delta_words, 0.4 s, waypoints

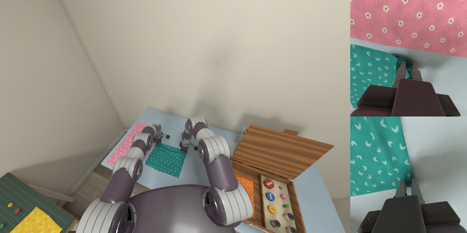R 83 917 463, 1 100 -2, 37 1 93, 17. L -141 917 540, 0 100 1, 37 -1 93, 17. Base. Camera 936, 0 73 69, 100 0 0

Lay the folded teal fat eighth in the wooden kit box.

R right 6 up 4 away 13 tipaway 0 L right 5 up 4 away 12 tipaway 0 B500500500
